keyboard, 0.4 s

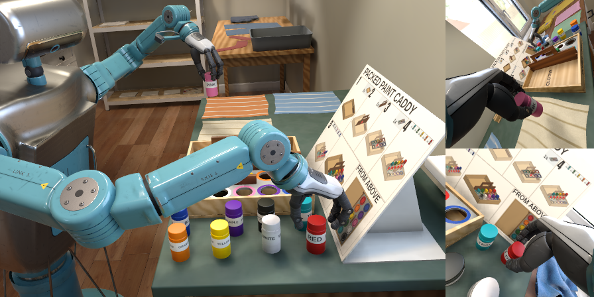R 145 452 613, -1 99 14, 100 0 10, 50, tips 15 14 124, 21 79 125, 4 79 126. L -62 306 1177, 18 98 -11, -67 20 71, 29, tips 16 -23 124, 22 -68 125, 4 -68 125. Base. Camera 518, -3 42 90, 100 7 0

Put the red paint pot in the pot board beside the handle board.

R> x11 thumb 0 5 0 index 0 -6 0 middle 0 -7 0 L> x15
